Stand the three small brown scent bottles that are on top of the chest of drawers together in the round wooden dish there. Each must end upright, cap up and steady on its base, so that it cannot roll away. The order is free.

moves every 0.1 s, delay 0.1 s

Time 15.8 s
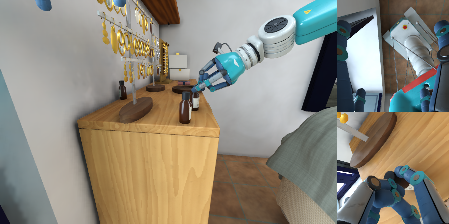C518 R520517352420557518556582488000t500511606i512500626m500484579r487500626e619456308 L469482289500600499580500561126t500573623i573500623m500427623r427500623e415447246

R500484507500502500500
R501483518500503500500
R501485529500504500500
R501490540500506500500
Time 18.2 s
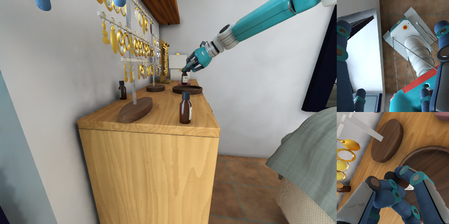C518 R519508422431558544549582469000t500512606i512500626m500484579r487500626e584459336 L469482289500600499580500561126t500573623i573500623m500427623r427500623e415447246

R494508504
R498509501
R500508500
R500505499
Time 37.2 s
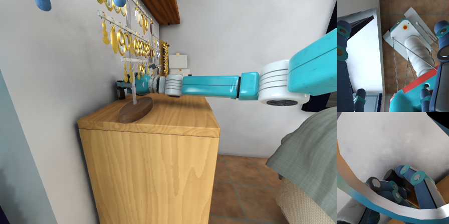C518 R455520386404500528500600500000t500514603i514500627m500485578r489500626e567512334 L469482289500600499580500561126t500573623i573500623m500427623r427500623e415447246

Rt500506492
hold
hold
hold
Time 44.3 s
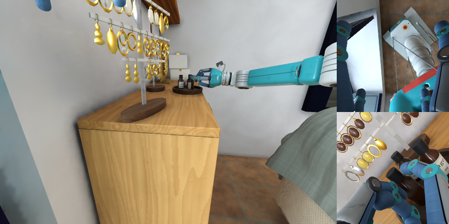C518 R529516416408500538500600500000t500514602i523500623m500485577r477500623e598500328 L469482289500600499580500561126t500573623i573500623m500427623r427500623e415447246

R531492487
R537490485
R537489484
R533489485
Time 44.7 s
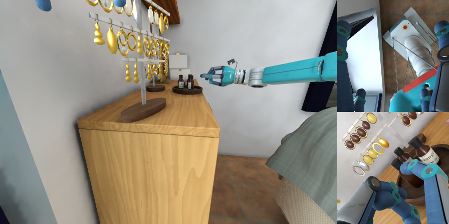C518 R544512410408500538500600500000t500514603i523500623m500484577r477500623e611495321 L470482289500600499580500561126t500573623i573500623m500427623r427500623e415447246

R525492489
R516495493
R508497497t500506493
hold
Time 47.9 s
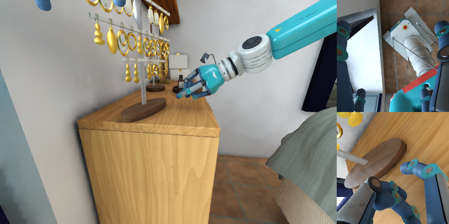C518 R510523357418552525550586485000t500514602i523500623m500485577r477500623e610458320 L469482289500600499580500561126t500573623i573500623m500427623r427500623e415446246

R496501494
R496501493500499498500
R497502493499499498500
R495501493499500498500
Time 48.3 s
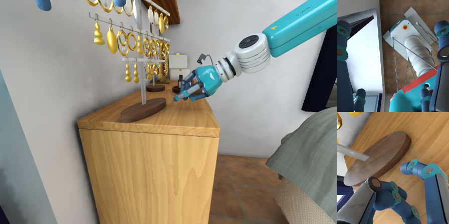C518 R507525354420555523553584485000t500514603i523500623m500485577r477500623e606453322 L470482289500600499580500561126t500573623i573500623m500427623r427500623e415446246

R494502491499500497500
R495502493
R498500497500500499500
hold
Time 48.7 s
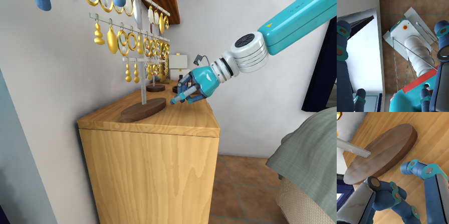C518 R505526352421557523555582484000t500514603i523500623m500484577r477500623e602451324 L469482289500600499580500561126t500573623i573500623m500427623r427500623e415446246

hold
R500499499
R499501500
R496503501
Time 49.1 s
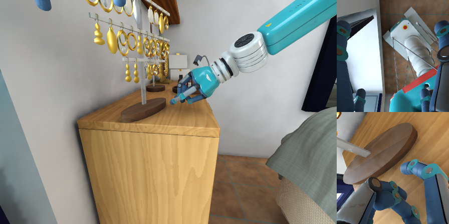C518 R505526352421557523555582484000t500514602i523500623m500485577r477500623e602451324 L469482289500600499580500561126t500573623i573500623m500427623r427500623e415447246

R493506503500499500500
R490508505
R490506505
R491504504
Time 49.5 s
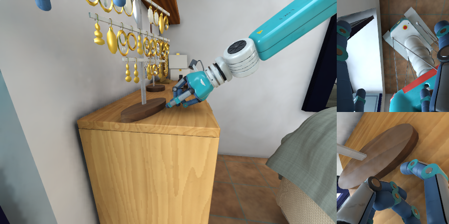C518 R501530354421557522555582484000t500514603i523500623m500484577r477500623e597453328 L469482289500600499580500561126t500573623i573500623m500427623r427500623e415446246

R492501503500499500500
R493500503500497500500
R494499504500495500500
R494499504500494500500i501500500
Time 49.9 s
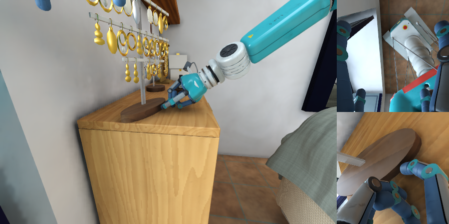C518 R498530355421557520556582486000t500514602i522500623m500485577r477500623e595454329 L469482289500600499580500561126t500573623i573500623m500427623r427500623e415446246

R494498505500494500500i502500501
R494498505500494500500i503500501
R493498504501494500500i504500501
R493498504501493500500i504500501r499500500
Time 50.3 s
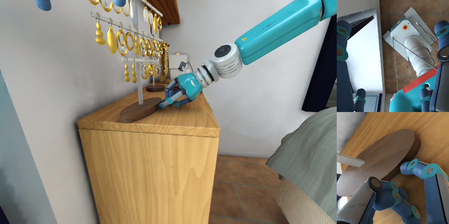C518 R496530357419558512557582491000t500514602i523500623m500485577r477500623e596459331 L469482289500600499580500561126t500573623i573500623m500427623r427500623e415446246

R493498504500493500500
R493499504500494501500r498500500
R493499504500494501500i499500500
R493498504500494500500i497500500
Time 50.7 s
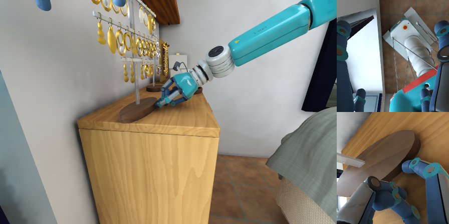C518 R492530359418557504557582498000t500514603i525500624m500484577r476500623e594465333 L469482289500600499580500561126t500573623i573500623m500427623r427500623e415447246

R493498503500494500500i495500499
R493498502500494500500i494500499r501500501
R495499501500496500500i494500499r503500501
R497499501500497500500i495500499r504500501
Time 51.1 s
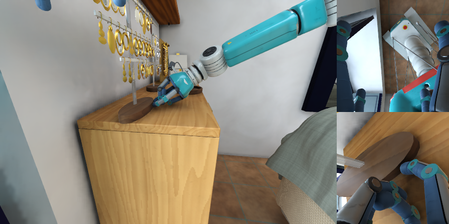C518 R490530361418558497558582502000t500514602i522500623m500485577r476500623e592467334 L469482289500600499580500561126t500573623i573500623m500427623r427500623e415446246

Ri499500499r504500500
Ri503500500r503500499
Ri504500501r501500498
Ri504500501r499500499
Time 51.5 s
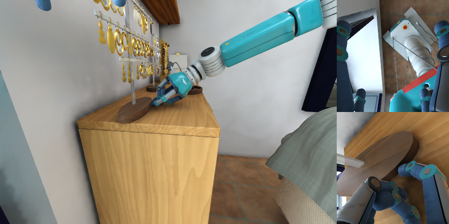C518 R489530361418558496558582503000t500514603i520500622m500484577r480500623e591468335 L469482289500600499580500561126t500573623i573500623m500427623r427500623e415446246

Rr497500500
hold
R500498499
hold
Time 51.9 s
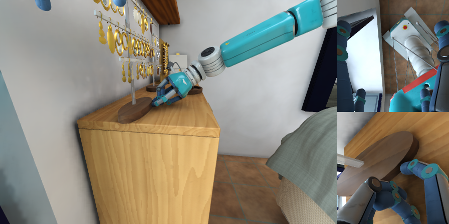C518 R489530361418558496558582503000t500514602i523500623m500485577r477500623e591468335 L469482289500600499580500561126t500573623i573500623m500427623r427500623e415446246

hold
hold
hold
R503498500
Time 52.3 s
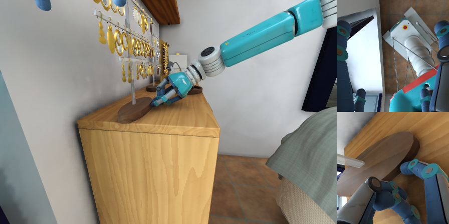C518 R489530361418558496558582503000t500514602i523500623m500485577r477500623e591468335 L469482289500600499580500561126t500573623i573500623m500427623r427500623e415446246

R507496500
R512492500
R518488500
R524482500
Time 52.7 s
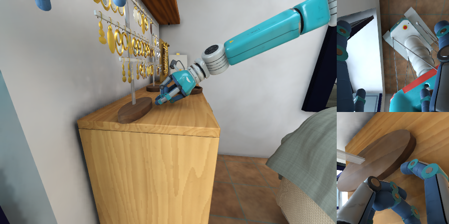C518 R493528361419558496558582503000t500514603i523500623m500484577r477500623e593467333 L469482289500600499580500561126t500573623i573500623m500427623r427500623e415446246

R529475501
R532470501
R533466500
R531468501
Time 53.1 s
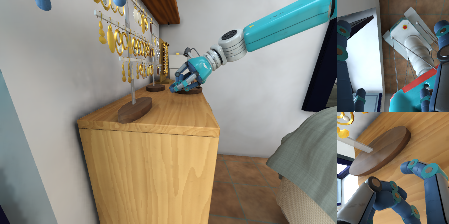C518 R506518362419558496558582503000t500514602i523500623m500485577r477500623e603461327 L469482289500600499580500561126t500573623i573500623m500427623r427500623e415446246

R527472501
R519480500
R512487500
R505493500
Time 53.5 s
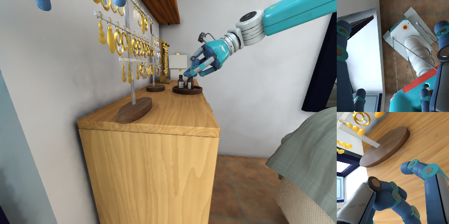C518 R516507362419558496558582503000t500514603i523500623m500484577r477500623e611456318 L469482289500600499580500561126t500573623i573500623m500427623r427500623e415447246

hold
hold
hold
hold
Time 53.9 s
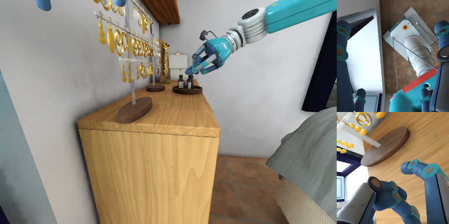C518 R516507362419558496558582503000t500514602i523500623m500485577r477500623e611456318 L469482289500600499580500561126t500573623i573500623m500427623r427500623e415446246

hold
hold
hold
hold
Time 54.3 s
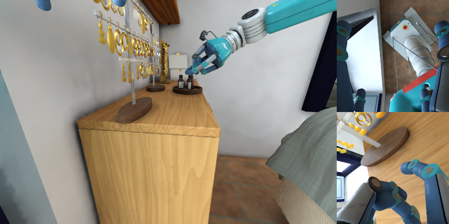C518 R516507362419558496558582503000t500514602i523500623m500485577r477500623e611456318 L469482289500600499580500561126t500573623i573500623m500427623r427500623e415446246

hold
hold
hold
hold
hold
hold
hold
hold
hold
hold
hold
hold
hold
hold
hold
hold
Rt500506493
done
